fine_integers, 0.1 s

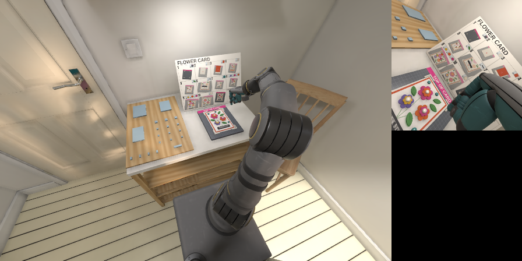R 471 -211 152, 5 1 -100, 96 27 5, 0, tips 18 37 68, 14 40 105, 5 36 62. Base. Head -18 50. Camera 13 135 578, 61 -20 -77, -31 -95 0
47118,-21108,15179,18726,24806,660,0,1762,3714,6762,1448,3993,10453,493,3638,6209,0,0,0,-3128,8725

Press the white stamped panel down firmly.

46313,-22117,17069,18724,24834,650,0,1805,3806,6800,1450,3940,10443,492,3638,6199,0,0,-1,-3106,8728
